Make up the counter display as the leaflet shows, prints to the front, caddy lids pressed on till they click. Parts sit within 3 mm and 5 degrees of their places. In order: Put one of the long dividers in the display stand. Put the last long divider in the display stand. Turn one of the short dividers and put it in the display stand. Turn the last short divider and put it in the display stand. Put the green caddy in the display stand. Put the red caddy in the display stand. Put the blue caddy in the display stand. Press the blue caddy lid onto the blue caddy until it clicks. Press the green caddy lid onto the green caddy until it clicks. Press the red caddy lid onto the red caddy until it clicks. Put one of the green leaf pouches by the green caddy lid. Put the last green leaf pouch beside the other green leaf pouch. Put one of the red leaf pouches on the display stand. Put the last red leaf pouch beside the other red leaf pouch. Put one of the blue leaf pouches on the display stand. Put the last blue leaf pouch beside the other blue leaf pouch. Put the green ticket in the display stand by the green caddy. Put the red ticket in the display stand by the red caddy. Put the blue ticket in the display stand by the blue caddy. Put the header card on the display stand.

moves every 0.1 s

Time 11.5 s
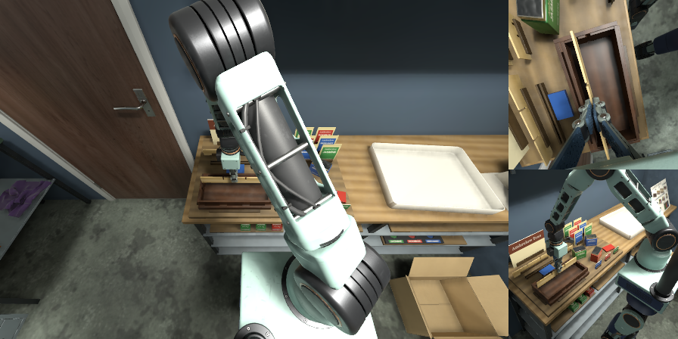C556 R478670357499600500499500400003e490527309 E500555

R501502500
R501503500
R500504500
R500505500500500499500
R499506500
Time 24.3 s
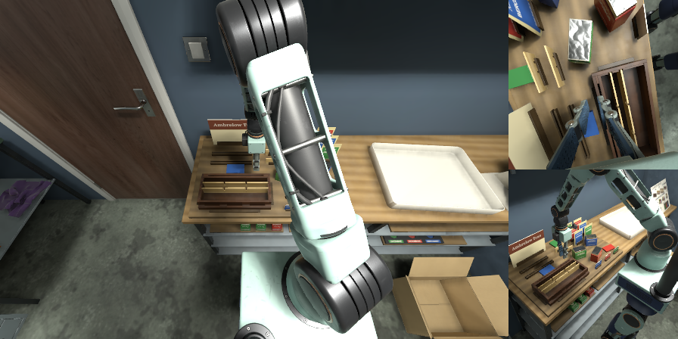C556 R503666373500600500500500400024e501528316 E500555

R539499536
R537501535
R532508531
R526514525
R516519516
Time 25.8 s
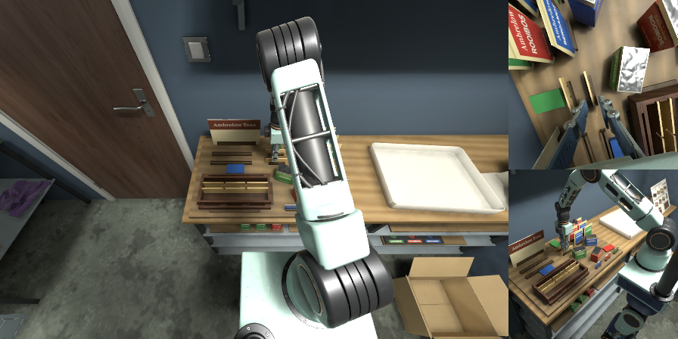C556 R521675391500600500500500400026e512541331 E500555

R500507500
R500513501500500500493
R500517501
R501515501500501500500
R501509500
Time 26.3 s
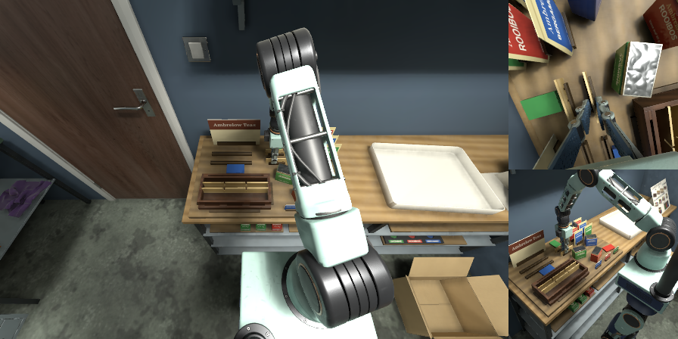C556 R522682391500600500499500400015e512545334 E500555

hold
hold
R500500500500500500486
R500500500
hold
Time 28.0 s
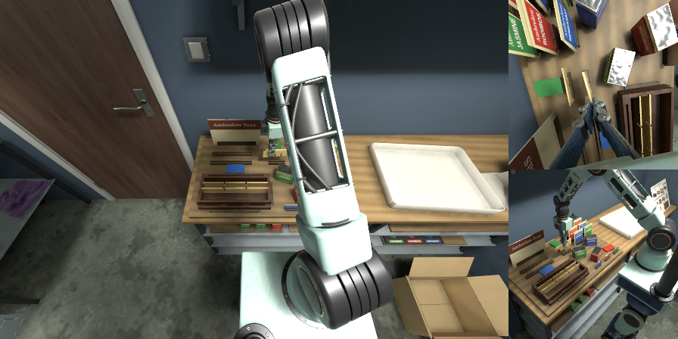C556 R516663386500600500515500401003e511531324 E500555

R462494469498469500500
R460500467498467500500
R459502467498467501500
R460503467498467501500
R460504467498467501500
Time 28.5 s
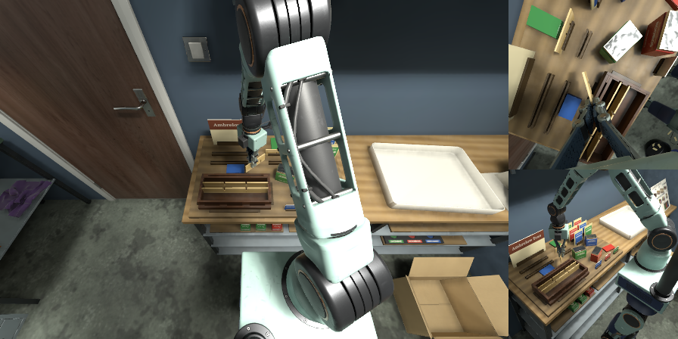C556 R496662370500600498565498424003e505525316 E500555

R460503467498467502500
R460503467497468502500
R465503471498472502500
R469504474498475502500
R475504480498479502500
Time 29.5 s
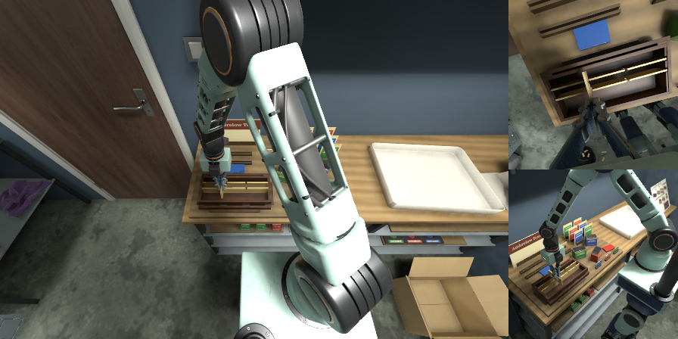C556 R466667346500600493600500499003e497525312 E500555

R501500500500500500500
hold
hold
R500501500
R500503500
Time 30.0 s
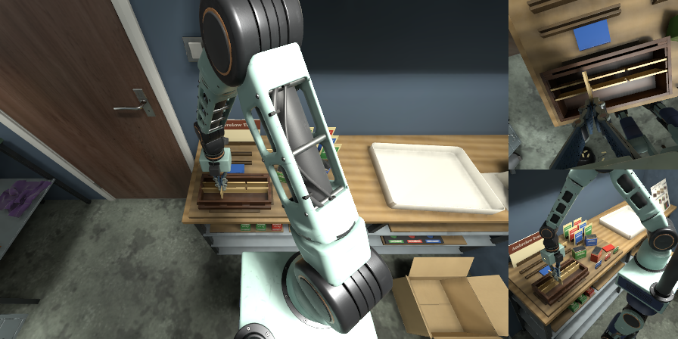C556 R466667346500600493600500499003e497525312 E500555

R500505501
R500505501
R501505501
R500505501501500500500
R500505501
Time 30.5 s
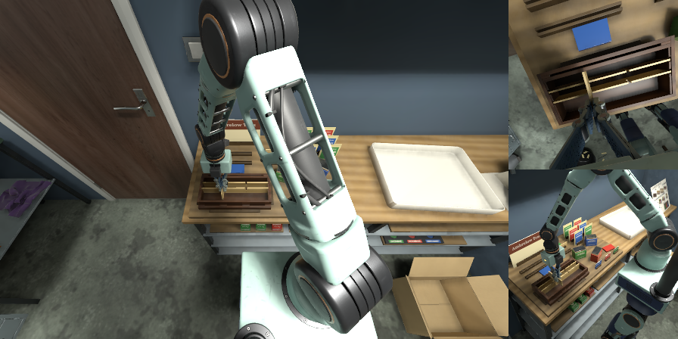C556 R466670346500600493600500499003e496527313 E500555

R500505499502500500500
R500505499503500500500
R500505498504500500500
R500505498505500500500
R500505499
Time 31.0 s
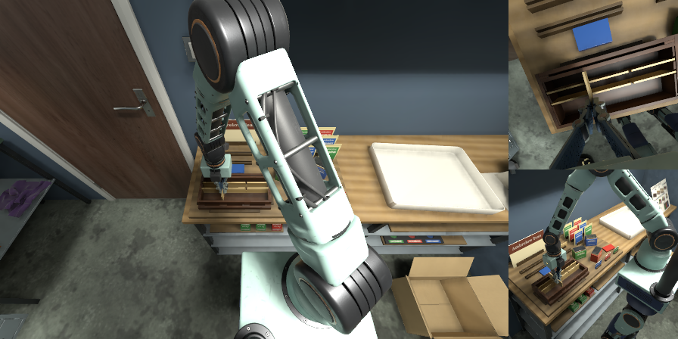C556 R466673346500600500600500499003e493527311 E500555

R500505499
R500505500
R500505500
R500505500
R500505500
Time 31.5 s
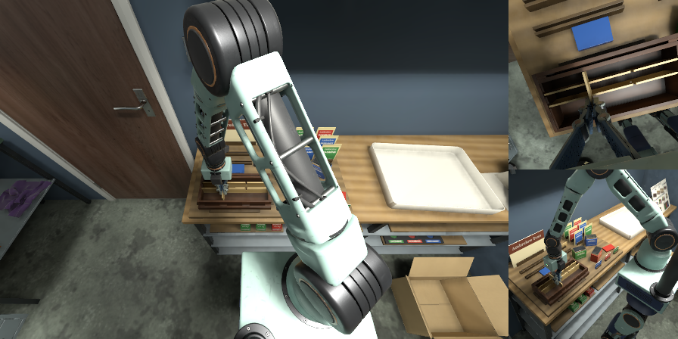C556 R466676345500600500600500499003e492529312 E500555

R500505500
R500505500
R500505500
R500505500
R500505500
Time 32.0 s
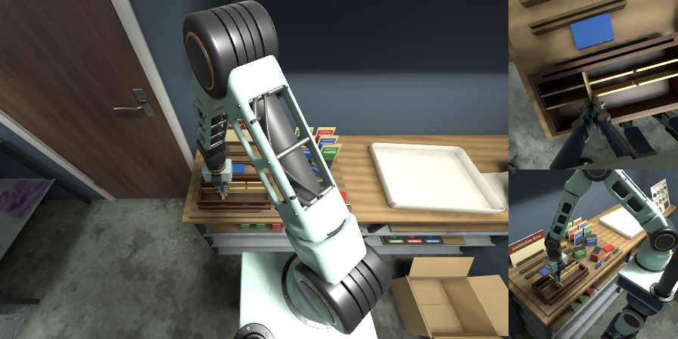C556 R466679345500600500600500499003e491531314 E500555

R500505500
R500503500
hold
hold
R500501500500500500510
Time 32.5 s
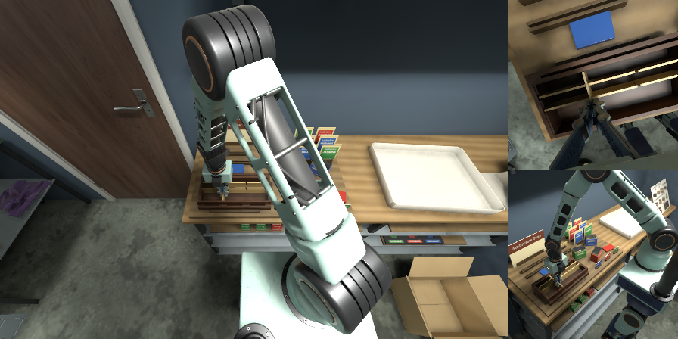C556 R466680346500600500600500499003e490532314 E500555

R500500500
hold
hold
hold
hold
R500490500
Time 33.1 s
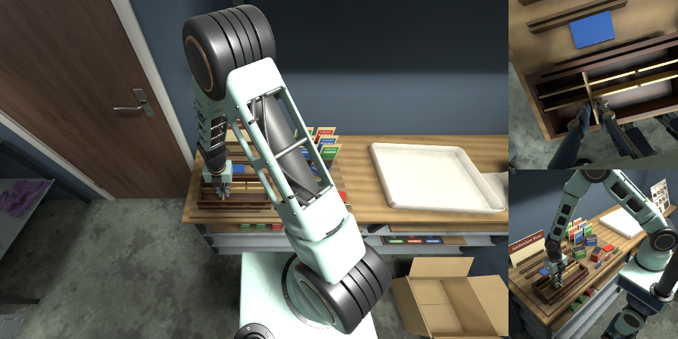C556 R467680345500600500600500499016e490532314 E500555

R500479500
R503471503500502500500
R507471508500506500500
R516479518500513500500
R525489527500521500503
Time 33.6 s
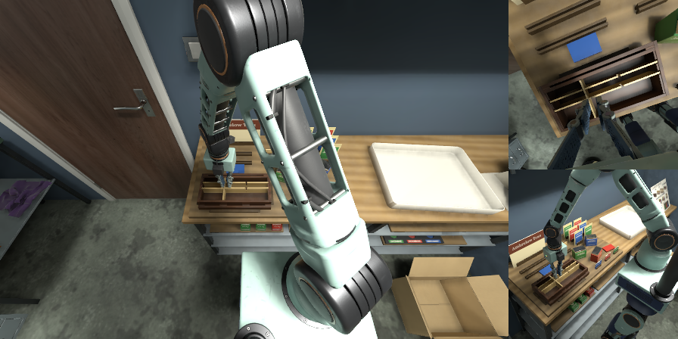C556 R472666351500600501599500485016e496524309 E500555

R532495534499526500500
R534498538499528500504
R535499539500529500500
R535499538501529499500
R535498538501529499500
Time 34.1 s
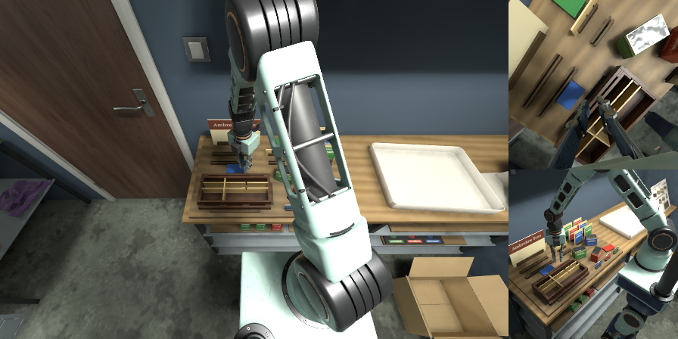C556 R491665371500600500577500436021e503527317 E500555

R536498539500530500503
R535499539500529500500
R535499539501528500500
R536499539501529500500
R536499538501529499500
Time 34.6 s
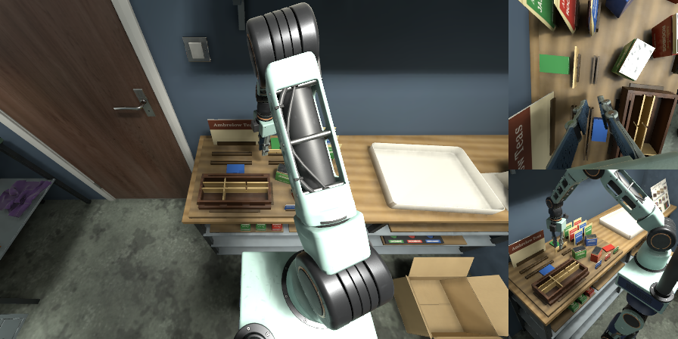C556 R508664391500600500536500407024e508535327 E500555

R532499534500526499500
R527500529501522500503
R519505521501515500503
R511510512501509500500
R504507506
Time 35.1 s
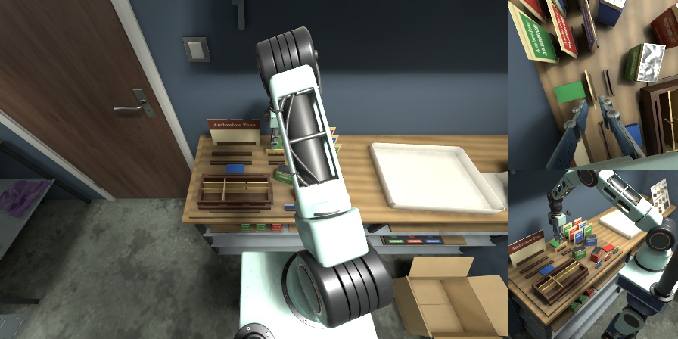C556 R521667404500600500500500400027e512545334 E500555

R502502502
hold
R500500499500500500500
hold
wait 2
R494503500
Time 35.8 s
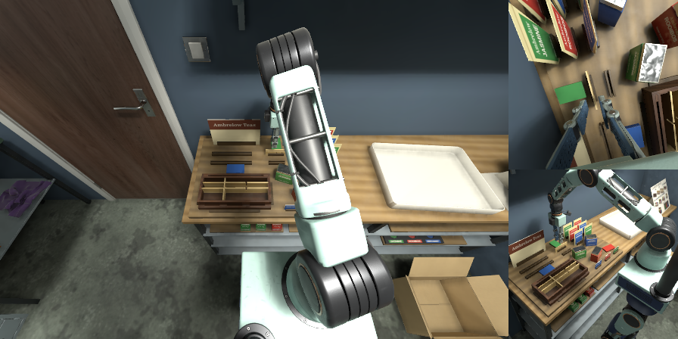C556 R522667405500600500500500400027e512545334 E500555

R488507500500500500496
R488512500
R492516499500501499491
R496521500
R498523500501500500487
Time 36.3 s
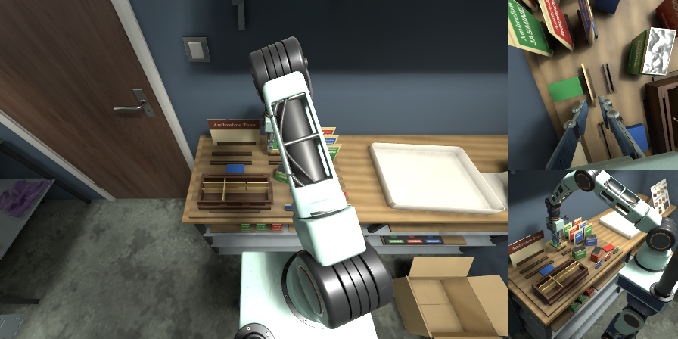C556 R517674405501600500499500400027e509550336 E500555

R500522500
R500518500
R500510500
hold
R500500500
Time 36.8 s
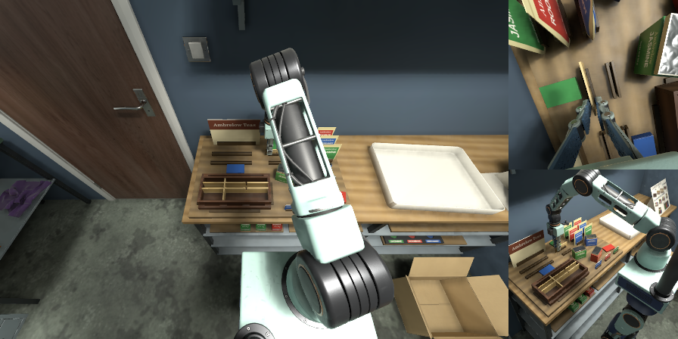C556 R517682405500600501499501400014e509555338 E500555

R500500500500500500486
hold
hold
hold
hold
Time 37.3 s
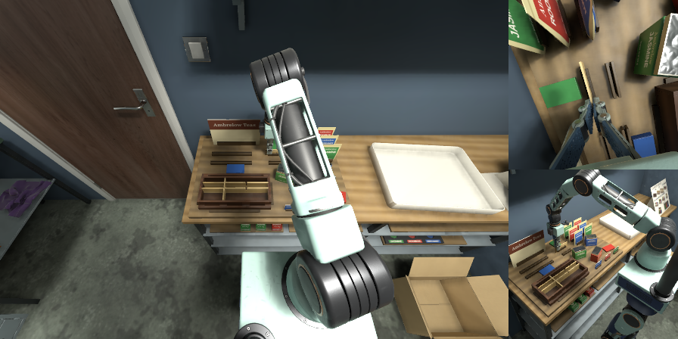C556 R517682405500600501499501400003e509555338 E500555

hold
hold
hold
R500490500
R499478499500499500500
R497469495500496500500
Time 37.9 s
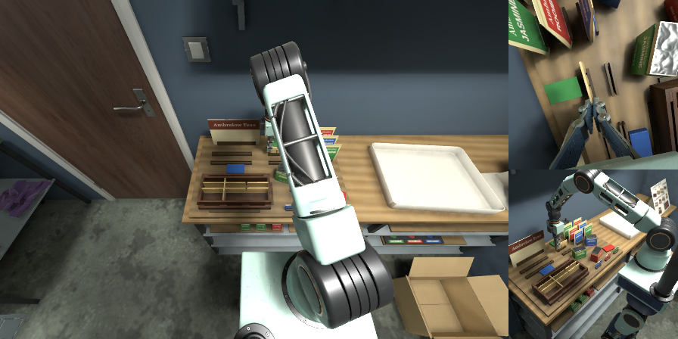C556 R517676404500600501500501400003e509551337 E500555

R495466489499492500500
R492469479499486500500
R488474470498479500500
R484481464498474500500
R482488460498472500500
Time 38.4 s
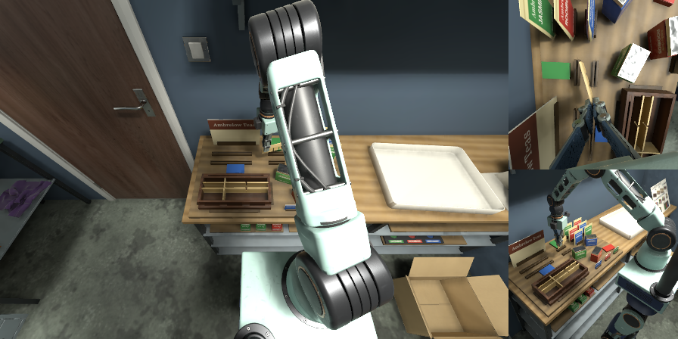C556 R511662392500600500531500405003e509534326 E500555

R482494458498470500500
R481497455497468501500
R481499454497467501500
R481500455498468501500
R482501457498470501500
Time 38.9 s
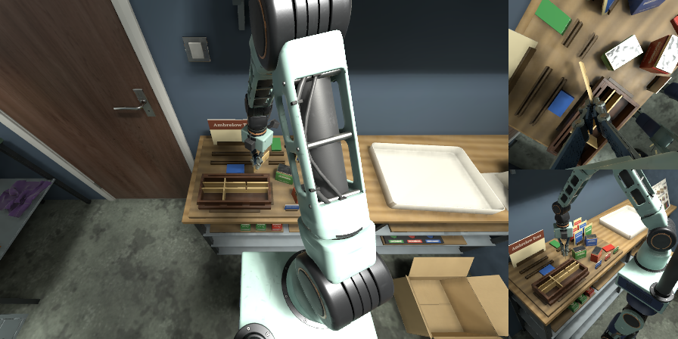C556 R500661365500600497583498444003e510523315 E500555

R483501460497472501500
R485502465498475501500
R487504469498478501500
R487505471498479502500
R489507473498481502500
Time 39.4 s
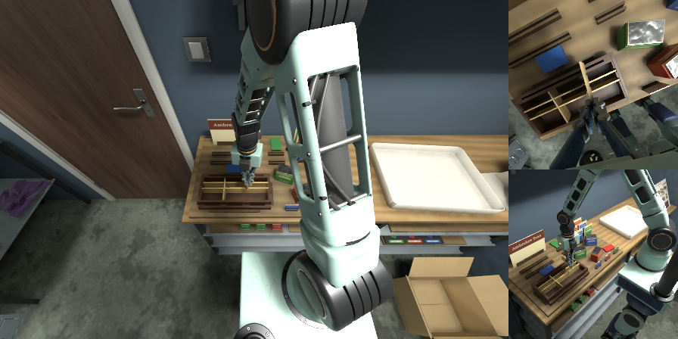C556 R492663347500600494599499486003e510518309 E500555

R491511479499485501500
R493514485499489501500
R496510492
R500503498500499500500
hold
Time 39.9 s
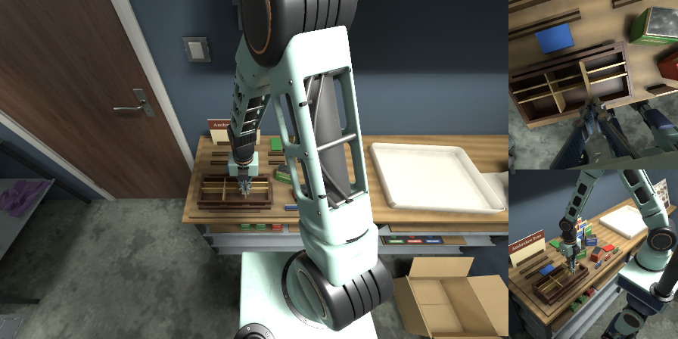C556 R490667341500600494600500500003e508519310 E500555

hold
R500500500
R500502500
R500503500
R500504500501500500500
R501505500
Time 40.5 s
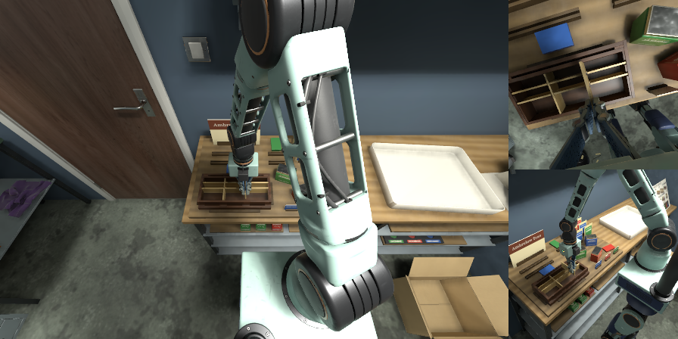C556 R490668341500600494600500499003e508520311 E500555

R501506500
R500505501
R500505501
R500505500502500500500
R500505499503500500500
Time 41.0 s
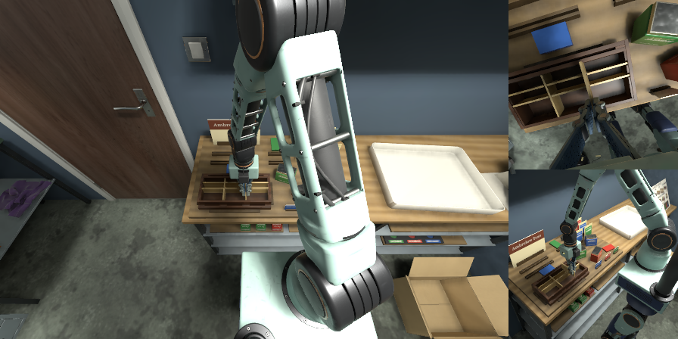C556 R490671341500600495600500499003e507522312 E500555

R500505498504500500500
R500505498504500500500
R500505498503500500500
R500505499
R500506500
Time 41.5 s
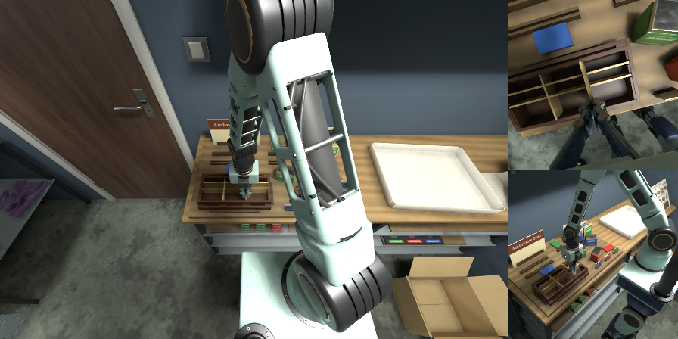C556 R490674341500600501600500499003e504522312 E500555

R500506500
R500505500
R500505500
R500505500
R500505500
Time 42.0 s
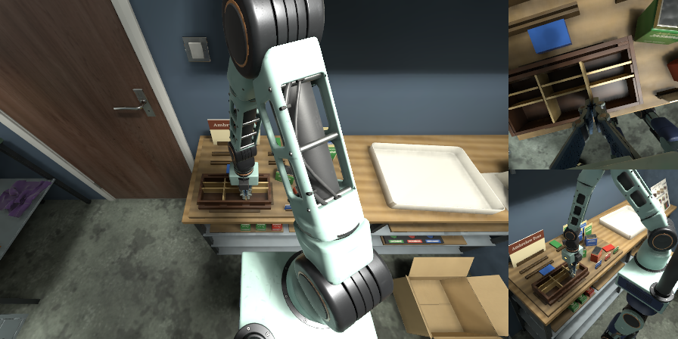C556 R490677341500600501600500499003e503524314 E500555

R500505500
R500505500
R500505500
R500505500
R500504500
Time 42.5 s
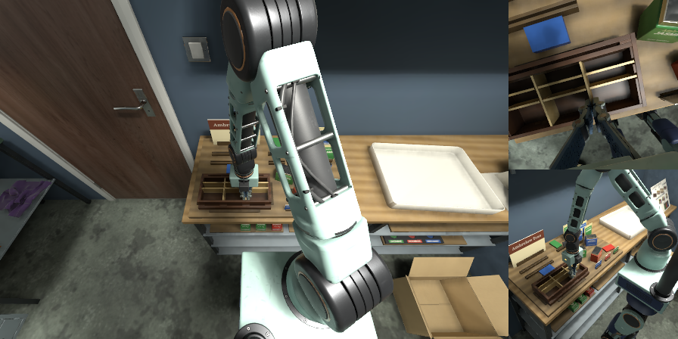C556 R490680341500600501600500499003e502527316 E500555

R500502500
hold
hold
R500500500500500500510
hold
hold
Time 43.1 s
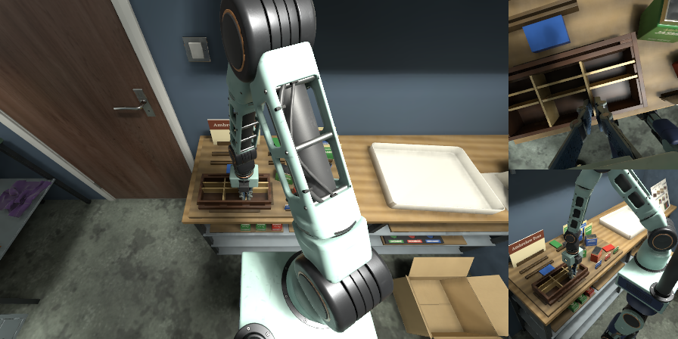C556 R490680341500600501600500499015e502527316 E500555

hold
hold
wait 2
R500489500
R501477500500501500503
R504467503500505500500
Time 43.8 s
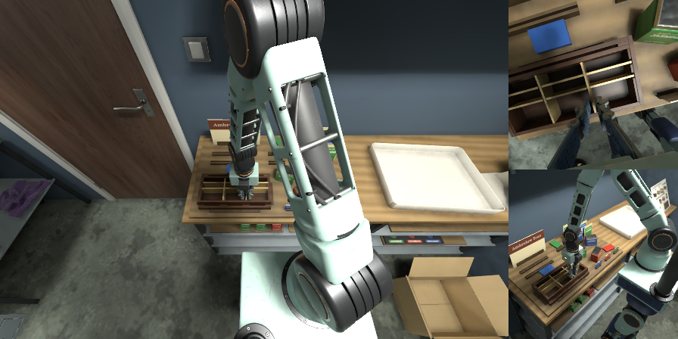C556 R490675341500600501600500499019e503523313 E500555

R509463506500511500507
R516472510500519500500
R521483513499526500508
R524493516499531500500
R525498518500533500509
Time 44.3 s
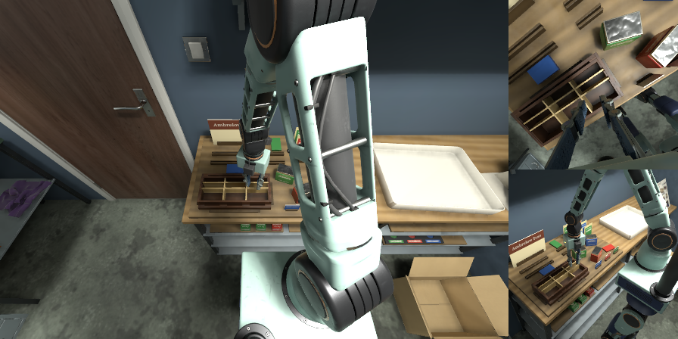C556 R499662347500600501592500460033e510516306 E500555

R526500518500533500500
R526501517500533500509
R527501517500533500500
R527501517500533499509
R526501517500533499500
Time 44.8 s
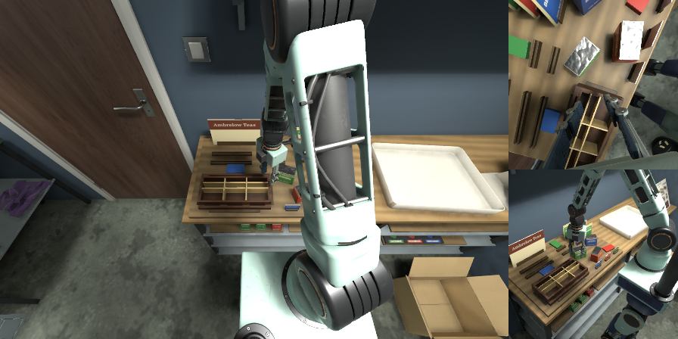C556 R514663356500600500550500413053e512518310 E500555

R525501518500533500509
R526501517501532500500
R525501516501530499506
R521501514500527499500
R517501512500522500503
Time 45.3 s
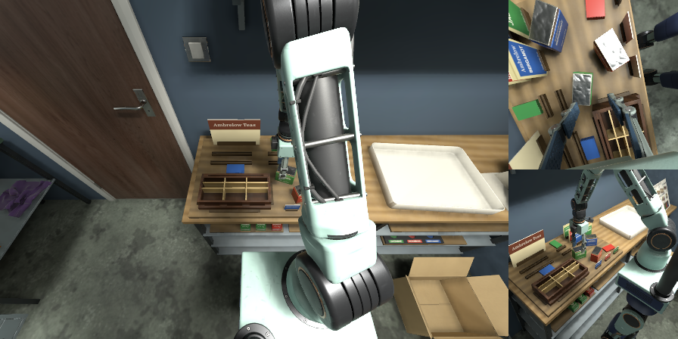C556 R527663365500600500493500400067e512522316 E500555

R514502509500517500500
R512503508501514500503
R510506506501512500500
R509508505500511499500
R505506503
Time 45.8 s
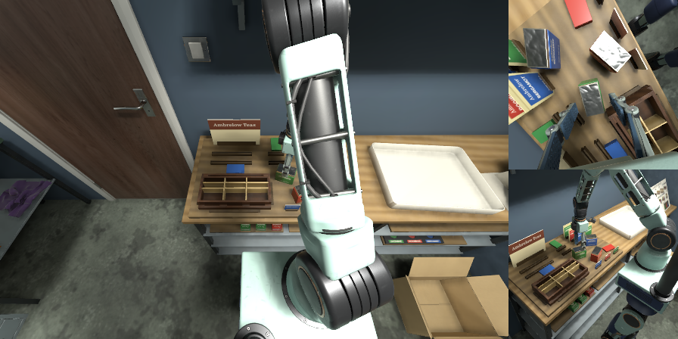C556 R533665369500600500468500405073e513526320 E500555

R501502501500502500500
hold
hold
R500509500500500500494
R499518500500500500488
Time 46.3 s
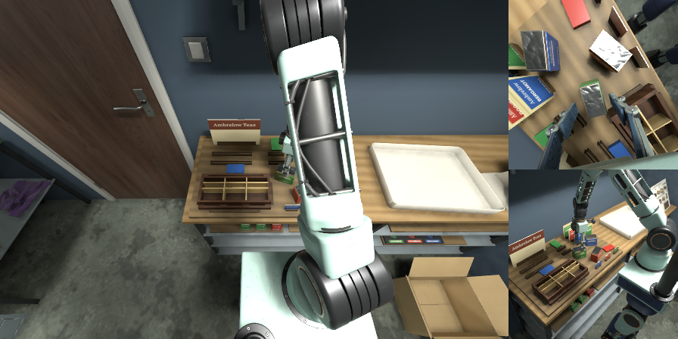C556 R534667369500600500464500407073e513527321 E500555

R499522500
R500520500
R501512499
R500504500
hold
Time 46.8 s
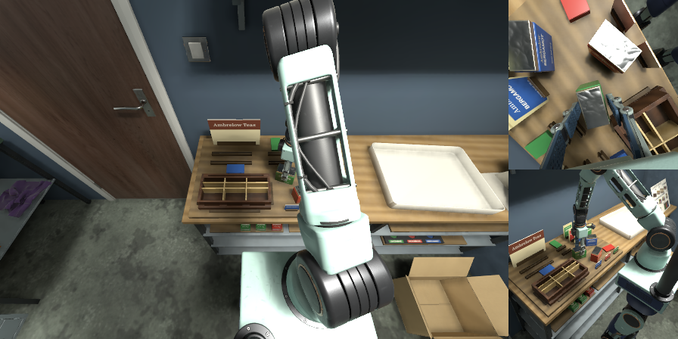C556 R534675369500600500464500407061e514532326 E500555

R500500500500500500480
hold
hold
hold
hold
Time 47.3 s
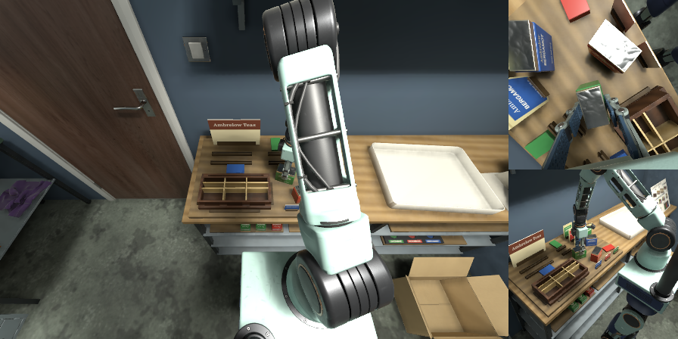C556 R534675369500600500464500407049e514532326 E500555

hold
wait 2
R499489500
R497477499
R492467498500499500500
R486464495500498500500
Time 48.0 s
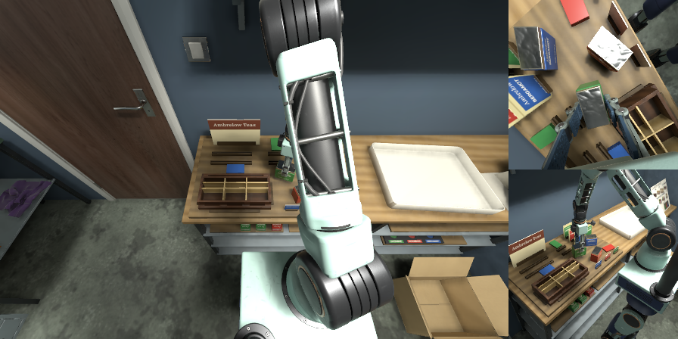C556 R532667369500600500465500406049e512527320 E500555

R476467492500497500500
R467473489500495500500
R459481486499494499500
R454488485499494499500
R452495484500494500500
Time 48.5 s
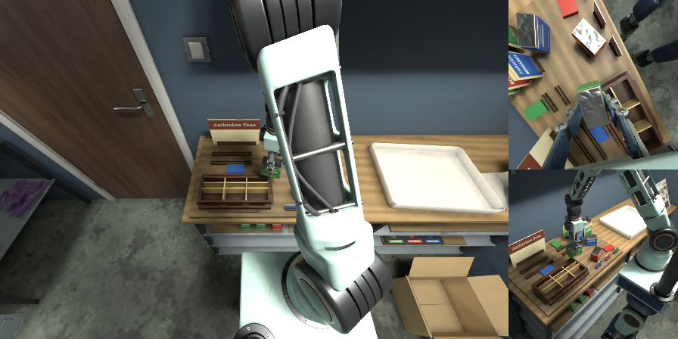C556 R513654363501600500473501404049e503518306 E500555

R450500482500494501500
R449503482500494501500
R448505483500493500500
R448506482500493500500
R448506482500493501500
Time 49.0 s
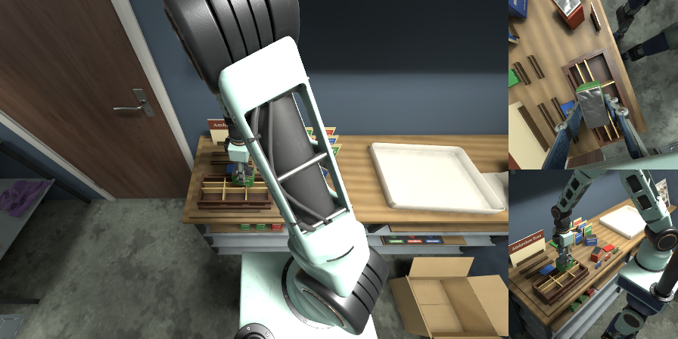C556 R488655354501600501485501401049e492518297 E500555

R455505485500494501500
R461504487499495501500
R467504488500496500500
R473504490500496500500
R476504492500496501500
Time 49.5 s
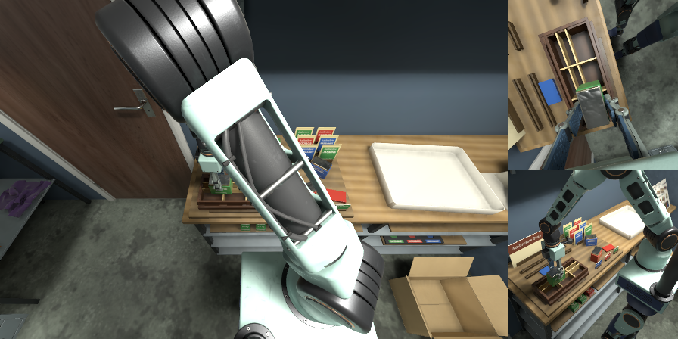C556 R464658346501600501495501400049e483521293 E500555

R478505493500497501500
R481508493500498500500
R483508495500498500500
R490506497
hold
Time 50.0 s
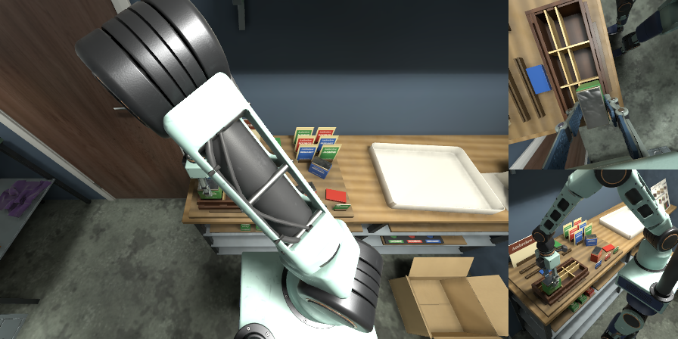C556 R455662343501600500499500400049e478525292 E500555

hold
hold
R500500500
R500502500
R501507500
